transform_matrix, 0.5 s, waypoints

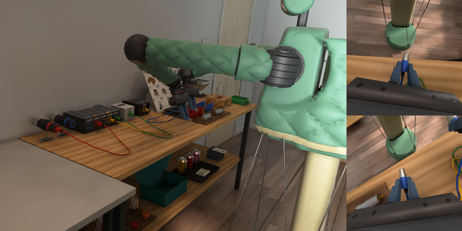R 610 -246 118, -46 19 -87, 39 92 0, 18. L 565 -46 116, -51 11 -85, 22 97 -1, 17. Camera -132 1513 607, 43 -86 -28, -88 -46 9
right matrix: -0.800 0.390 -0.457 0.610 0.340 0.921 0.191 -0.246 0.495 -0.002 -0.869 0.118; gripper: 0.018
left matrix: -0.828 0.223 -0.515 0.565 0.192 0.975 0.113 -0.046 0.527 -0.005 -0.850 0.116; gripper: 0.017

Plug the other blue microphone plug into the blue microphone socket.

right matrix: -0.557 0.775 -0.297 0.588 0.681 0.632 0.369 -0.210 0.474 0.003 -0.880 0.211; gripper: 0.000
left matrix: -0.640 0.675 -0.368 0.530 0.584 0.738 0.339 0.015 0.500 0.002 -0.866 0.212; gripper: 0.000
